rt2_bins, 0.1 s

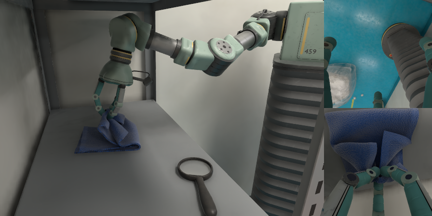R 610 -564 1037, 24 -15 -96, 97 12 22, 4, tips 0 -4 147, 8 8 147, -12 8 146. L 418 142 1151, 0 0 -100, 0 -100 0, 142, tips 0 82 147, 71 -41 147, -71 -41 147. Camera 1093 -154 1275, -84 -42 -34, -44 90 0

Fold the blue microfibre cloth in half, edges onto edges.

0 128 129 128 128 128 128 255 128 128 128 128 128 128 128 128 128 128 128 128 128 128 128 0 128 128 128 128 128 128 128 128 128
